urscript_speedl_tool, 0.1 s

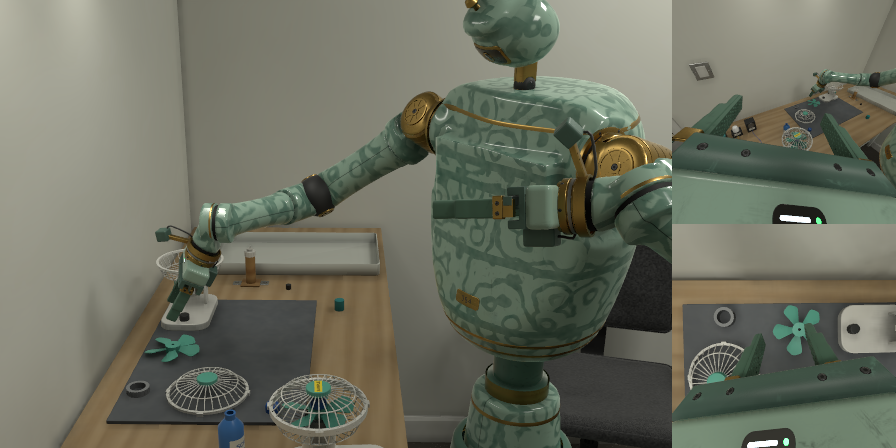R -331 648 1425, -49 87 5, -16 -14 98, 56. L 154 272 882, -86 17 49, 51 24 82, 110. Camera 1579, 0 31 95, 100 0 0

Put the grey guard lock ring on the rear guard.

speedl(in_tool([0.030, -0.206, 0.074, 0.29, 0.20, 0.00]), a=5) # right
rq_move(125) # right
speedl(in_tool([0.000, 0.000, -0.001, 0.00, 0.00, 0.00]), a=5) # left
rq_move(0) # left
